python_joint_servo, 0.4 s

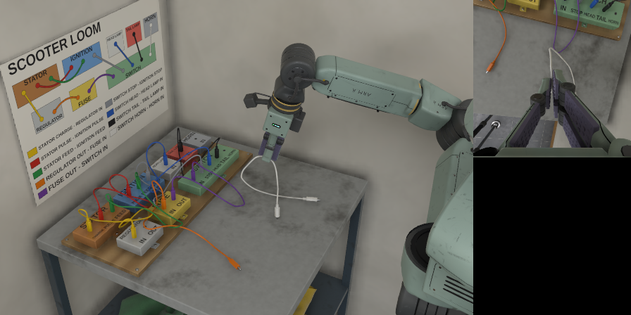R joints 79 111 -65 106 -73 94 13, 685 -146 199, 28 -2 -96, 35 -93 12, 2. Torso joints 578. Base. Camera 67 708 892, 53 -64 -56, -77 -64 -1
arm.servo_j([1.371, 1.933, -1.135, 1.855, -1.268, 1.633, 0.229])
arm.gripper.move(0.002)
torso.move(0.578)
base.move(0.000, 0.000, 0.000)

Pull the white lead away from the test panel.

arm.servo_j([1.160, 1.933, -1.339, 1.787, -1.266, 1.626, 0.570])
arm.gripper.move(0.000)
torso.move(0.579)
